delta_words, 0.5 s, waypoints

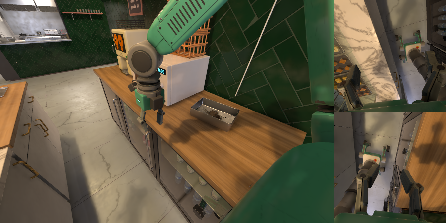R -51 287 322, -1 100 0, 81 0 59, 46. L -468 212 85, 0 100 0, 81 0 59, 116. Base. Head -36 36. Camera 1429, 0 59 81, 100 0 0

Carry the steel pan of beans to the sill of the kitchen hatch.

R left 2 down 1 away 3 tipaway 0 L left 2 down 2 away 3 tipaway 0 B580503360
